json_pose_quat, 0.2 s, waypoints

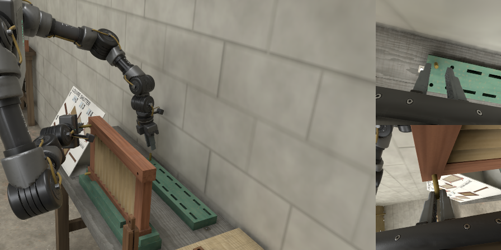R 307 75 261, 40 89 -21, 6 -26 -96, 8. L 621 214 107, 25 6 -97, 24 -97 1, 28. Base. Camera 214 -1238 790, 34 87 -35, 94 -33 10
{"right": {"position": [0.307, 0.075, 0.261], "rotation": [0.601, -0.772, 0.102, -0.180], "gripper": 0.008}, "left": {"position": [0.621, 0.214, 0.107], "rotation": [0.013, -0.984, -0.119, -0.129], "gripper": 0.028}, "base": [0.000, 0.000, 0.000]}

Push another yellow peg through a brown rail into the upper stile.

{"right": {"position": [0.317, 0.076, 0.261], "rotation": [0.602, -0.771, 0.102, -0.182], "gripper": 0.000}, "left": {"position": [0.622, 0.214, 0.108]}}
